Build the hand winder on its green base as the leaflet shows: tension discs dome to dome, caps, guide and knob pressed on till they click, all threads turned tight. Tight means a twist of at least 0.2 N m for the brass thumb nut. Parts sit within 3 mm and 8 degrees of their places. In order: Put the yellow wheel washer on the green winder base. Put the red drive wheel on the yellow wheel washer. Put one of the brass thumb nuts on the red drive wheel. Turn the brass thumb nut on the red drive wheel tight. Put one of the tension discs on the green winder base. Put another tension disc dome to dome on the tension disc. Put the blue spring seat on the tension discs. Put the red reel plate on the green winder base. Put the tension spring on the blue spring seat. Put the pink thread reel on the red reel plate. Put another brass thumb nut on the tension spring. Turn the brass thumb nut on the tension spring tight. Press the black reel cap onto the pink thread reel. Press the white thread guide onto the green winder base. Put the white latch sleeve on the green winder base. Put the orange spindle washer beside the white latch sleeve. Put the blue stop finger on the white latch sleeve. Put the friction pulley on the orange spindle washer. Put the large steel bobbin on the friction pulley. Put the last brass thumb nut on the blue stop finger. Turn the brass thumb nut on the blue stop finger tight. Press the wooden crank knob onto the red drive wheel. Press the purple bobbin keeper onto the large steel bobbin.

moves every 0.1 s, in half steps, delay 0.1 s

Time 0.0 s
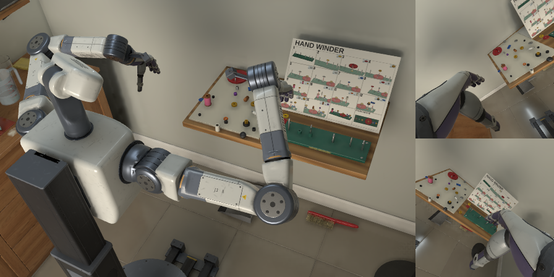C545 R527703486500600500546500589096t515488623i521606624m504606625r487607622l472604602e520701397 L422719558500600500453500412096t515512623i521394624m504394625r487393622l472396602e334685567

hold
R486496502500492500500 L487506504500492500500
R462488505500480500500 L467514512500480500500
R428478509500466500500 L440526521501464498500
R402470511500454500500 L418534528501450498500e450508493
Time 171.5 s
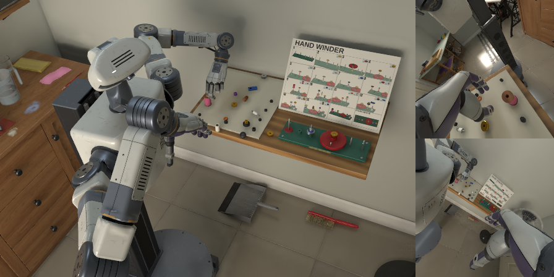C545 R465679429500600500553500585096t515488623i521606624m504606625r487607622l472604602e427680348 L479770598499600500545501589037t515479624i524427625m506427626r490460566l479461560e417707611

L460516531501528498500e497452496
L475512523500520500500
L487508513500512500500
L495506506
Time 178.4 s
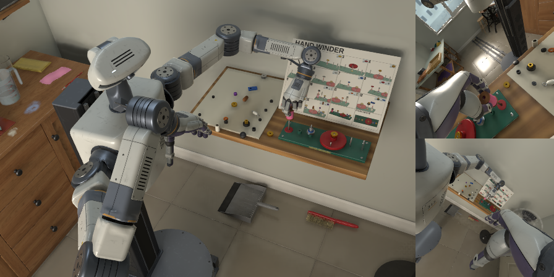C545 R465679429500600500553500585096t515488623i521606624m504606625r487607622l472604602e427679348 L554763552498600501561500579021t515472624i524437626m506435625r490458556l478458551e498706595

L500506500
L500508500
L500508500t503485496r500499499
L500510500
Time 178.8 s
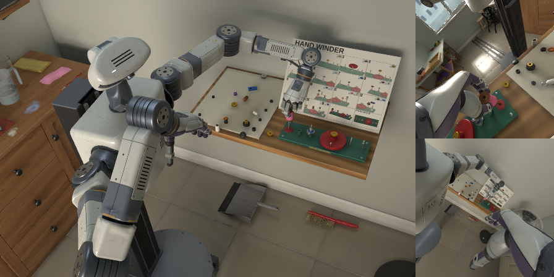C545 R465679429500600500553500585096t515488623i521606624m504606625r487607622l472604602e427679348 L554765552497600502561500579021t515472624i524437626m506435625r490458556l478458551e498707595

L500512500
L500512500
L500512500
L500512500
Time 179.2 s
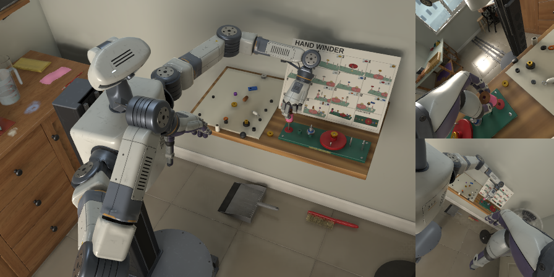C545 R465679429500600500553500585096t515488623i521606624m504606625r487607622l472604602e427679348 L554767552497600502561500579021t516473624i524437626m506436625r490457556l478458551e499707594

L498514499
L498512499
L500512500
L500512500
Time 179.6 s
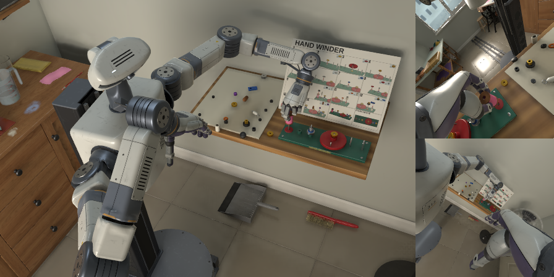C545 R465679429500600500553500585096t515488623i521606624m504606625r487607622l472604602e427679348 L554769552497600502561500579021t516473624i524437626m506436625r490457556l478458551e499708594

L500512500
L500512500
L500512500
L500514500
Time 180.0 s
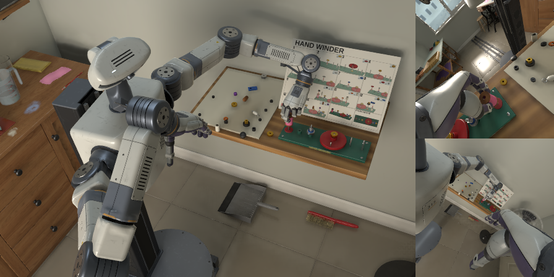C545 R465679429500600500553500585096t515488623i521606624m504606625r487607622l472604602e427679348 L554772552497600502561500579021t516473624i524437626m506436625r490457556l478458551e499708594

L500512500
L500512500
L500512500
L500512500t501485496m499507498
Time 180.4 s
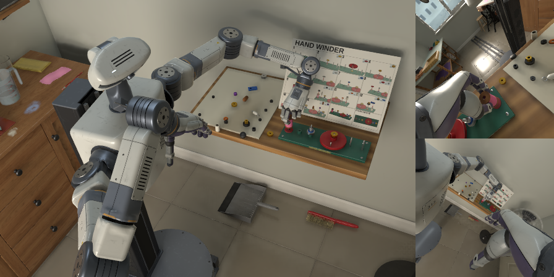C545 R465679429500600500553500585096t515488623i521606624m504606625r487607622l472604602e427679348 L554775552497600502561500579021t516473624i524437626m506436625r490457556l478458551e499709594

L500512500
L500512500
L500514500
L500512500
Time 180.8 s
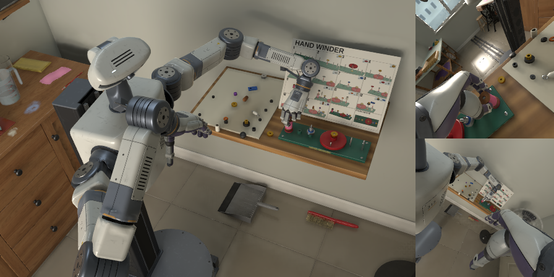C545 R465679429500600500553500585096t515488623i521606624m504606625r487607622l472604602e427679348 L554777552497600502561500579021t515473624i524437626m505436626r490457556l478458551e500710593

L500508500
L500504500t500491498i499505499m500504499
L500502500t500498500i500501500m500501500
Lt500502500i500498500m500498500
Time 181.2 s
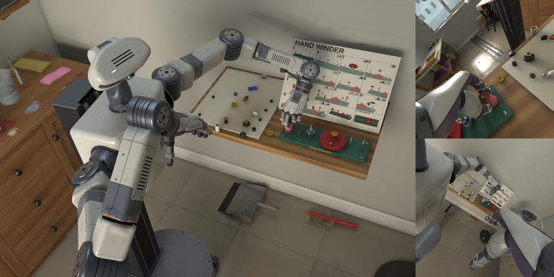C545 R465679429500600500553500585096t515488623i521606624m504606625r487607622l472604602e427679348 L554779552497600502561500579021t515473624i524437626m505436626r490457556l478458551e500710593

Lt500504500i500496500m500496500
Lt500507499i500490499m500492499r500501501l500501501
Lt500506500r500501502l500500503
Lt500502500i500495500m501496500r500502506l501502505
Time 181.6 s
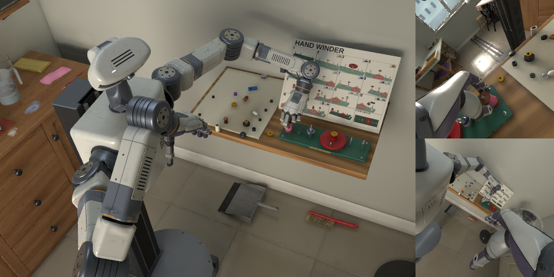C545 R465679429500600500553500585096t515488623i521606624m504606625r487607622l472604602e427679348 L554779552497600502561500579030t515477624i524432626m505431626r490457556l478458551e500710593

Lt500499500r500501504l500501503
Li500501500m501501500l501502505
Lr500502503
Lr500502503l501501503
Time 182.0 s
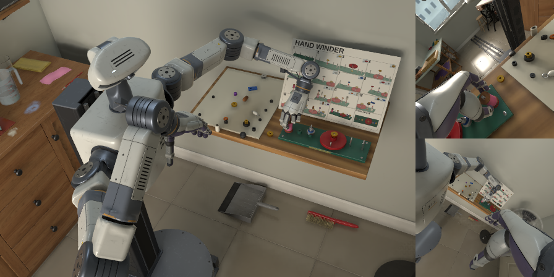C545 R465679429500600500553500585096t515488623i521606624m504606625r487607622l472604602e427679348 L554779552497600502561500579036t515479624i524427626m506428626r490459561l478460556e500710593

Lr500501503l500500502
hold
Lr500499501
L500492500r500499501
L500482500r500499501
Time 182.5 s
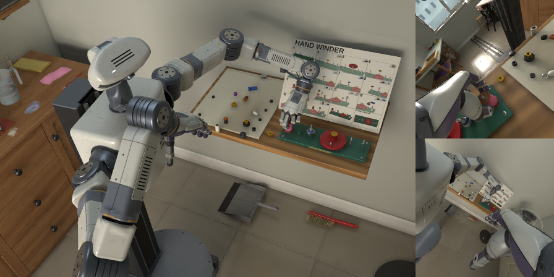C545 R465679429500600500553500585096t515488623i521606624m504606625r487607622l472604602e427679348 L554779552497600502561500579035t515479624i524428625m507428625r490460565l478461560e500710593

L500466500r500500501
L500454500r500500501
L496454500500494500500
L488464501500486500500t500499500i500501500
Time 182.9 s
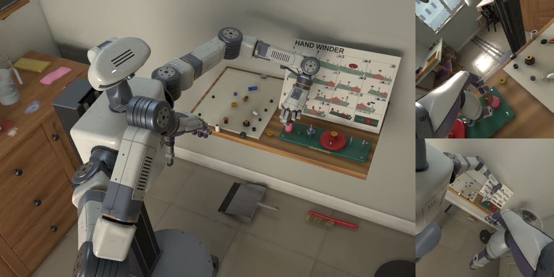C545 R465679429500600500553500585096t515488623i521606624m504606625r487607622l472604602e427679348 L554773552497600502561500579035t515479624i524428625m507428625r490460566l478461560e499709594

L479478501500476500500t500496500i499502500m500502500l501500499
L472490502498468499500t500499500i500501500m500501500l501500500
L468504502498464499500
L466514501498460499500m500499500
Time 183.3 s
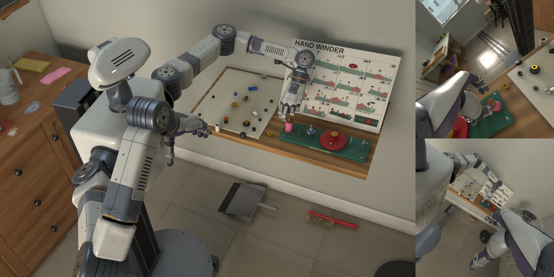C545 R465679429500600500553500585096t515488623i521606624m504606625r487607622l472604602e427679348 L550768552498600501549500587032t515476624i524430625m507430625r490460566l479461559e493707599

L466522496500458500500
L466530496501458498500
L467534494499458497500
L467538494499458497500
